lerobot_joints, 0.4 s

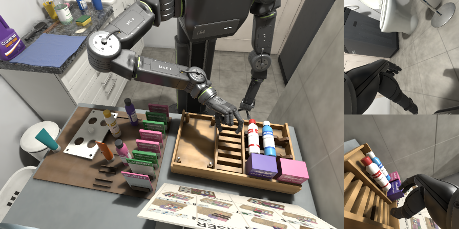R joints 86 50 -115 126 -10 -50 74, 519 -93 904, 63 0 -78, 57 68 46, 46, tips 13 10 104, 20 69 106, 5 69 105, -8 34 55, -18 33 50. L joints 14 14 -108 22 66 -54 136, 83 318 391, -47 -15 -87, 25 -97 3, 81, tips 13 10 103, 18 -89 104, 3 -90 105, -11 -90 102, -24 -88 86. Torso joints 682. Base. Camera 822 -338 1428, -62 12 -78, 24 97 -4
{"right_j1.pos": 86.0, "right_j2.pos": 50.2, "right_j3.pos": -114.9, "right_j4.pos": 126.2, "right_j5.pos": -10.2, "right_j6.pos": -50.4, "right_j7.pos": 73.7, "right_grip.pos": 57, "right_thumb_x.pos": 12.9, "right_thumb_y.pos": 9.8, "right_thumb_z.pos": 104.4, "right_index_x.pos": 20.2, "right_index_y.pos": 68.7, "right_index_z.pos": 105.6, "right_middle_x.pos": 5.5, "right_middle_y.pos": 68.8, "right_middle_z.pos": 105.4, "right_ring_x.pos": -7.9, "right_ring_y.pos": 33.8, "right_ring_z.pos": 55.0, "right_little_x.pos": -17.8, "right_little_y.pos": 32.8, "right_little_z.pos": 49.9, "left_j1.pos": 13.7, "left_j2.pos": 13.8, "left_j3.pos": -108.1, "left_j4.pos": 22.0, "left_j5.pos": 65.9, "left_j6.pos": -54.3, "left_j7.pos": 136.4, "left_grip.pos": 100, "left_thumb_x.pos": 12.6, "left_thumb_y.pos": 10.4, "left_thumb_z.pos": 103.3, "left_index_x.pos": 17.7, "left_index_y.pos": -89.0, "left_index_z.pos": 104.3, "left_middle_x.pos": 3.3, "left_middle_y.pos": -89.5, "left_middle_z.pos": 105.2, "left_ring_x.pos": -10.5, "left_ring_y.pos": -90.1, "left_ring_z.pos": 102.1, "left_little_x.pos": -23.7, "left_little_y.pos": -87.9, "left_little_z.pos": 85.7, "t1.pos": 681.9, "forward.pos": 0.0, "left.pos": 0.0, "turn_left.pos": 0.0}

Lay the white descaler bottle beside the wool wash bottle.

{"right_j1.pos": 91.2, "right_j2.pos": 76.5, "right_j3.pos": -115.3, "right_j4.pos": 131.7, "right_j5.pos": 2.3, "right_j6.pos": -30.6, "right_j7.pos": 79.0, "right_grip.pos": 58, "right_thumb_x.pos": 13.1, "right_thumb_y.pos": 9.6, "right_thumb_z.pos": 104.4, "right_index_x.pos": 20.2, "right_index_y.pos": 68.9, "right_index_z.pos": 105.6, "right_middle_x.pos": 5.8, "right_middle_y.pos": 69.2, "right_middle_z.pos": 105.5, "right_ring_x.pos": -8.0, "right_ring_y.pos": 33.9, "right_ring_z.pos": 55.1, "right_little_x.pos": -17.5, "right_little_y.pos": 33.1, "right_little_z.pos": 49.8, "left_j1.pos": 13.6, "left_j2.pos": 13.6, "left_j3.pos": -108.2, "left_j4.pos": 21.4, "left_j5.pos": 66.1, "left_j6.pos": -54.1, "left_j7.pos": 136.2, "left_grip.pos": 100, "left_thumb_x.pos": 12.6, "left_thumb_y.pos": 10.3, "left_thumb_z.pos": 103.3, "left_index_x.pos": 17.7, "left_index_y.pos": -89.0, "left_index_z.pos": 104.3, "left_middle_x.pos": 3.3, "left_middle_y.pos": -89.5, "left_middle_z.pos": 105.2, "left_ring_x.pos": -10.5, "left_ring_y.pos": -90.1, "left_ring_z.pos": 102.1, "left_little_x.pos": -23.7, "left_little_y.pos": -87.9, "left_little_z.pos": 85.7, "t1.pos": 682.3, "forward.pos": -0.2, "left.pos": 0.1, "turn_left.pos": 0.0}
